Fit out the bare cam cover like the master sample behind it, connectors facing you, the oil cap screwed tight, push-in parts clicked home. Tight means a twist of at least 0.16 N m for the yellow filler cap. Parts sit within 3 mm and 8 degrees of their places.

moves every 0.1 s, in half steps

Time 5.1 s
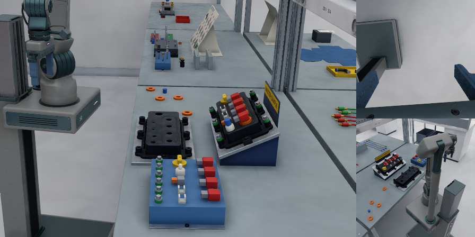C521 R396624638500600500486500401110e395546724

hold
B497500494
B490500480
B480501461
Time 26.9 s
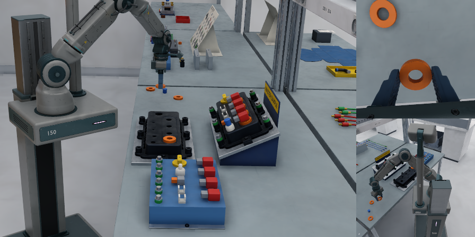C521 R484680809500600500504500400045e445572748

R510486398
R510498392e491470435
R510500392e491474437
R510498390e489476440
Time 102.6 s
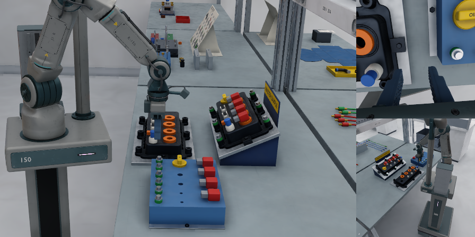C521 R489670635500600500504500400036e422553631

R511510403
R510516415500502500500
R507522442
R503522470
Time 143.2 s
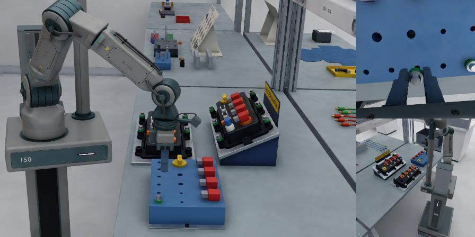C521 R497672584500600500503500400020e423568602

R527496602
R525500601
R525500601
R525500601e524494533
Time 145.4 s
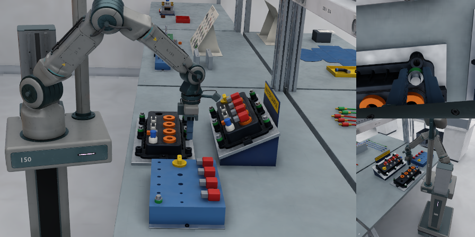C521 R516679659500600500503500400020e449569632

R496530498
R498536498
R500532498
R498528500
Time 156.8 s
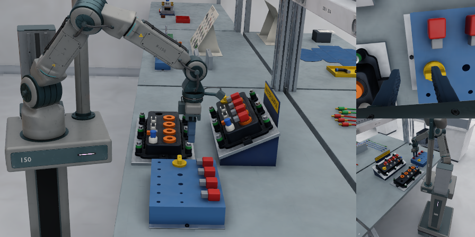C521 R518666623500600500503500400044e438567618

R575522446
R566532453
R542532469
R520528486
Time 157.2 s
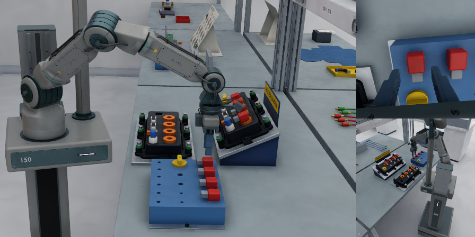C521 R530673615500600500503500400044e448578613

R504514496
R500506500
hold
hold
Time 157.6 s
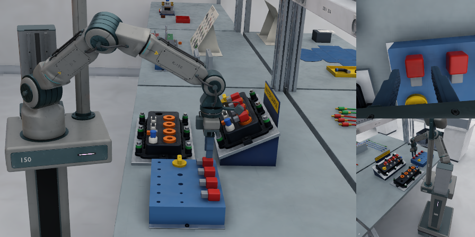C521 R530674615500600500503500400044e449580613

R498510502
R498522502
R498534502
R500538502
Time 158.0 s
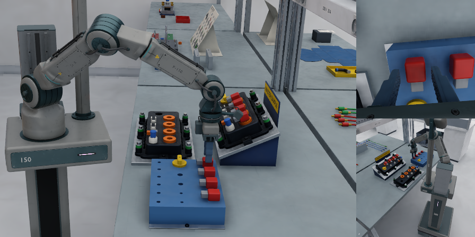C521 R530679615500600500503500400044e450581612

R500534500
R500524500
R498512500
hold
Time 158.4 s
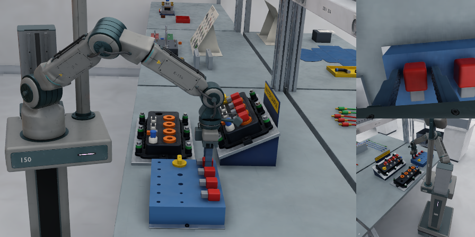C521 R530684615500600500503500400044e452583612

R500500500
R500500500500500500473
hold
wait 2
R500496500
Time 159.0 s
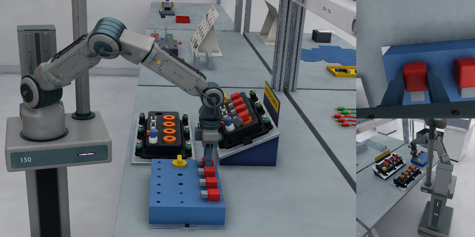C521 R530684615500600500503500400029e452583612

R500480500
R500458500
R500434500e482478502
R498420504
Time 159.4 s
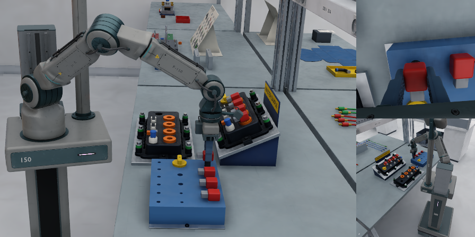C521 R530676615500600500503500400029e449580612

R492428521
R485446547
R475468576
R467482595
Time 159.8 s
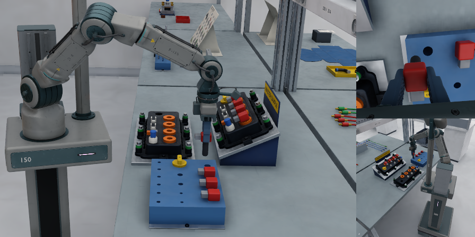C521 R527664624501600500503500400029e445573617

R464492605
R464494607
R464496607
R464496607
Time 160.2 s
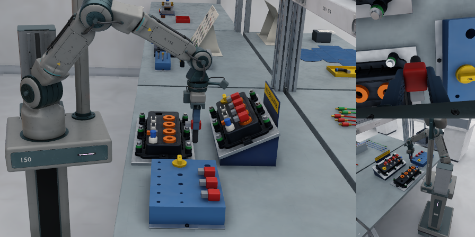C521 R519663647500600500503500400029e442565627

R463496609e496482538
R464498607e498486538
R464498605
R464496607
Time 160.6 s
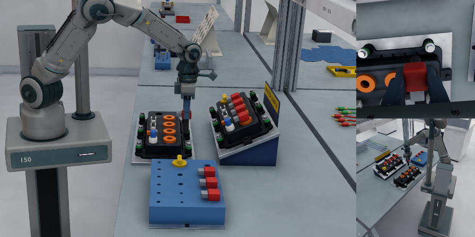C521 R511663670500600500503500400029e441562636

R463496609
R464496607
R464498607
R464498607
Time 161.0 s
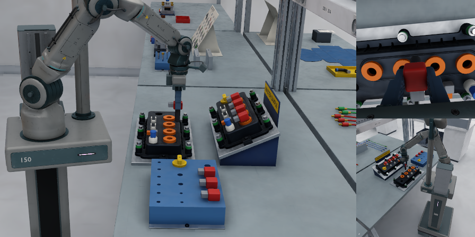C521 R504662693500600500503500400029e442560647

R466500603
R469500593
R476504568
R485506543
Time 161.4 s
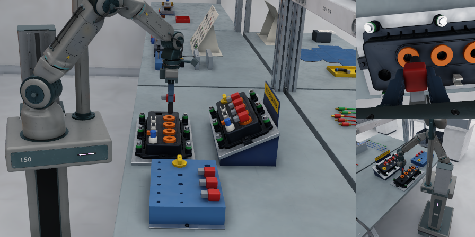C521 R497663712500600500503500400029e444561656

R494504517
hold
hold
R498500500
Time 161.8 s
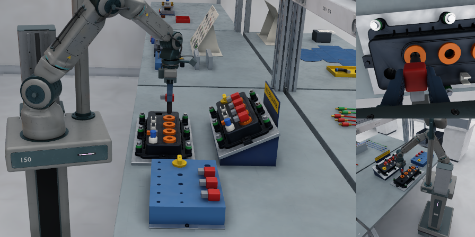C521 R496664714500600500503500400029e444561658

hold
R500506500
R498518500
R498526500
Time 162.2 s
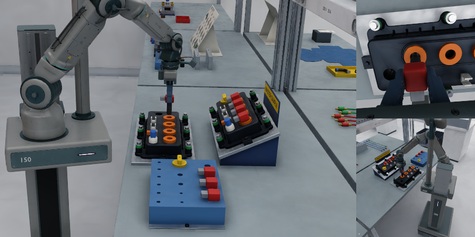C521 R496665714500600500503500400029e445562658

R498526500e516512498
R498524500
R498526500
R500526500
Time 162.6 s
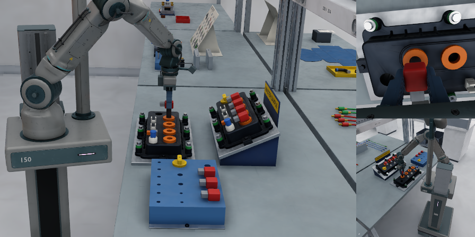C521 R496672714500600500503500400029e448564658

R498526500
R498524500
R498524500
R498524500
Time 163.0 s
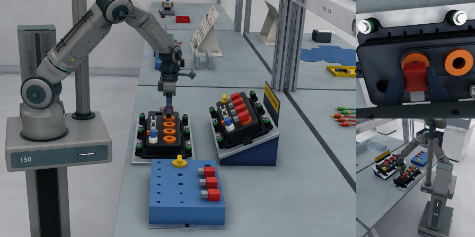C521 R496677715501600500503500400029e451566659

R498526500
R498526500
R498526500
R498526500
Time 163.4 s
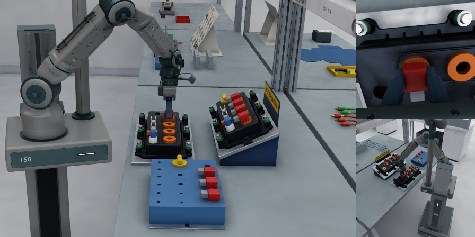C521 R496681715500600500503500400029e453568660

hold
hold
R498514500
R498504500500500500512
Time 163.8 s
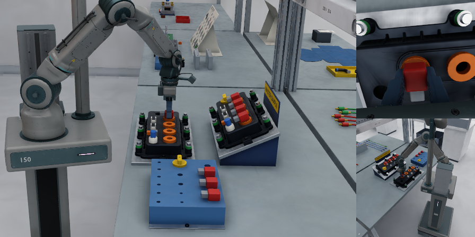C521 R496681715500600500503500400029e453568660

R498502500
R498500500
hold
R500494500
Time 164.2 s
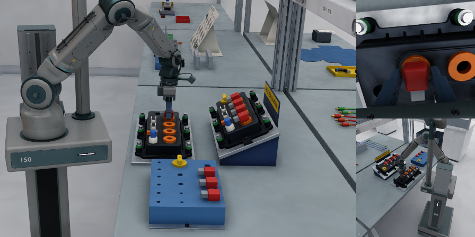C521 R496681715500600500504500400041e453568660

R500482500
R500466498
R504454486
R507454471500500502503
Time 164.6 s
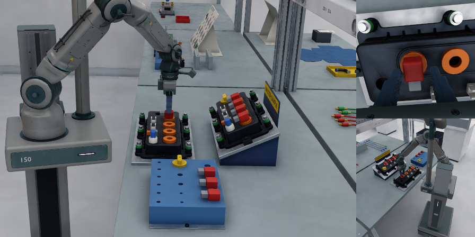C521 R496673713500600500504500400043e449565658

R519466440
R526482412500500500500
R530494399
R528500396
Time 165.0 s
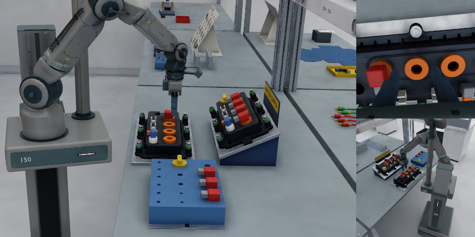C521 R502670694500600500504500400044e445562649

R530502397e492504443
R530502395
R530504395
R530504395
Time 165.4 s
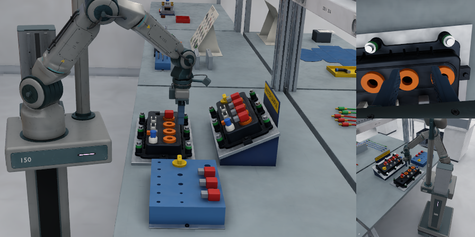C521 R508671672500600500504500400044e444563638

R530504395
R530502395
R530502395
R530502395
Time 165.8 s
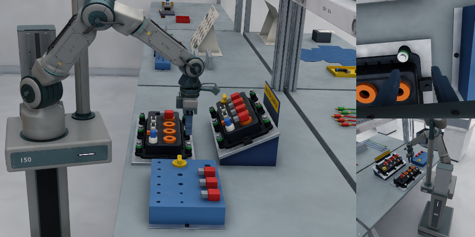C521 R515671650500600500504500400044e443566628

R530504395500500500500
R530504397
R532502395e506530450
R530502395e506534450
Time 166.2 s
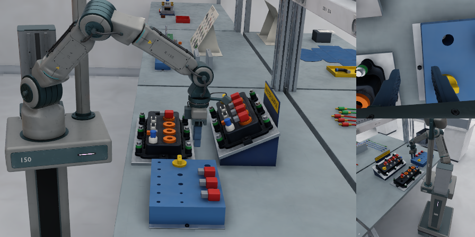C521 R522672627500600500504500400044e444571618

R530504395
R530504397
R529506401
R526508410
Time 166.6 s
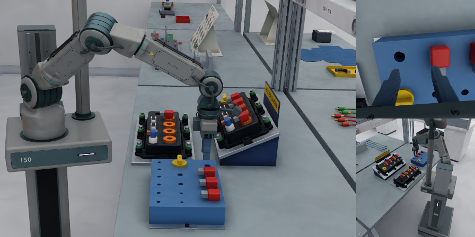C521 R528673605500600500504500400044e446580609

R520510434
R513508459
R506506483
hold
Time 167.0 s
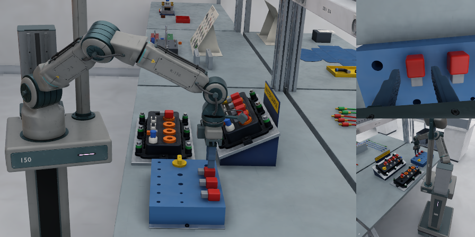C521 R531674597500600500503500400044e448585606

hold
hold
R500510502
R500522502
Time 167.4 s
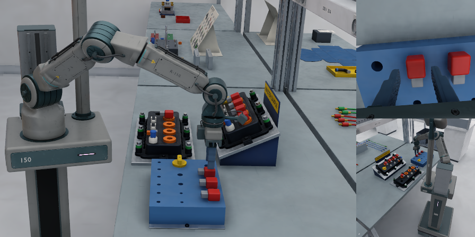C521 R530676598500600500503500400044e448585606

R500534500
R500538500
R498532500
R500522500
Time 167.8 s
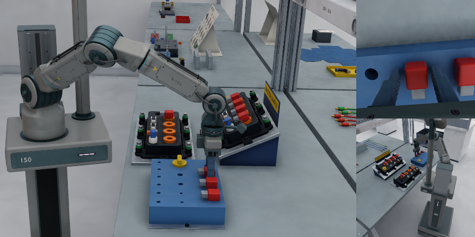C521 R531683598500600500503500400044e450588605

R500512500
hold
hold
R498498500500500500473
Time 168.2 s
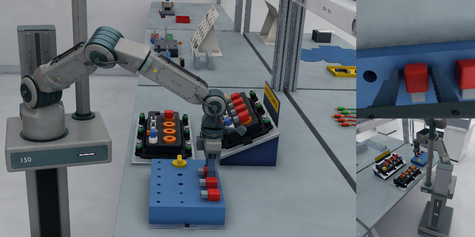C521 R531684598500600500503500400044e451589605

hold
hold
hold
R500496500
R500480500
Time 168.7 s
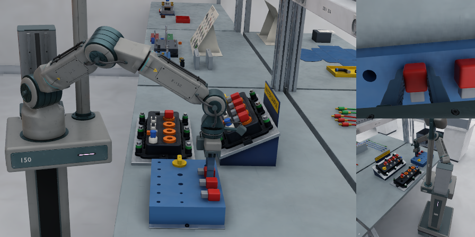C521 R530684598500600500503500400029e450588605

R500458500
R500430500
R498412504e479468508
R491416523
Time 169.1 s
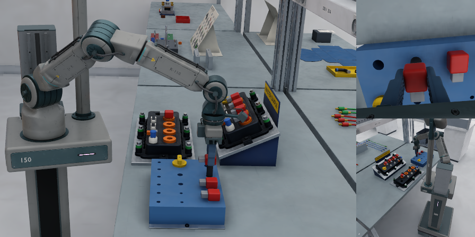C521 R530671598500600500503500400029e447583606

R485434547
R475458576
R467476597
R462490606
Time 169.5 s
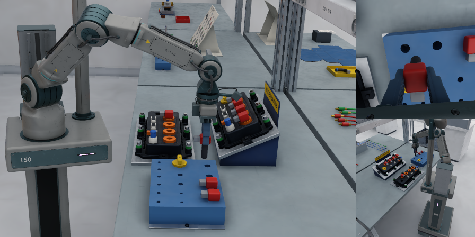C521 R526661613500600500503500400029e442573613

R463496609
R464498607
R464498607
R462498606
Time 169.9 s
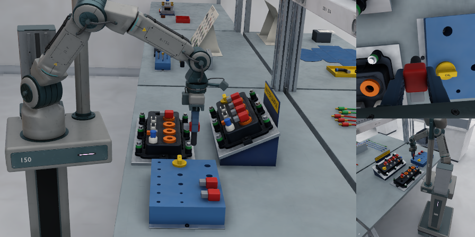C521 R518661636500600500503500400029e439565623

R463498609e490476539
R463498609
R464498607
R464498607
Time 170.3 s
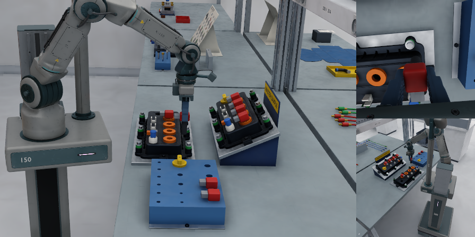C521 R510661659500600500503500400029e437560632

R464498607
R464500607
R464500607
R466504603
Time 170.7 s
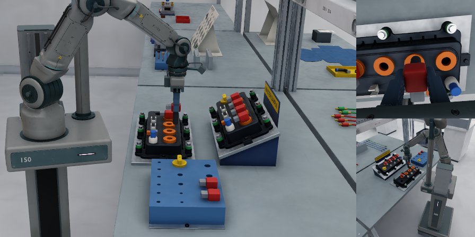C521 R502661682500600500504500400029e437558642

R467508593
R476512566
R486514539
R494510515
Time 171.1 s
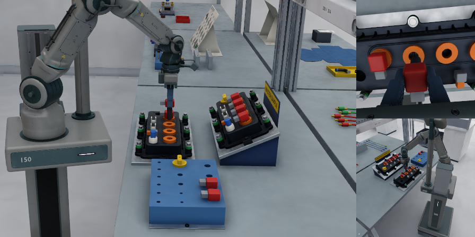C521 R497663697500600500504500400029e439558649

hold
R500498500
hold
R500500500
R500510498
